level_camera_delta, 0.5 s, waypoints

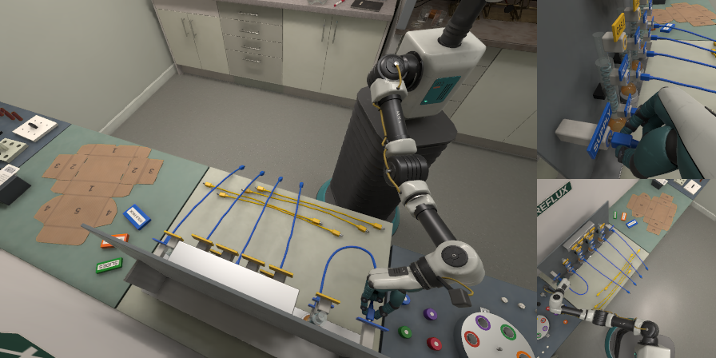R 223 665 67, -28 76 -59, -90 0 43, 1, tips 12 37 123, 15 61 126, 6 45 63, -10 43 56, -22 42 51. Base. Camera 1679, -3 82 57, 100 4 0

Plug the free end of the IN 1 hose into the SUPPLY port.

R500501498499499500499t503517493i504482493m500500501r500500500l500500500 B500500500
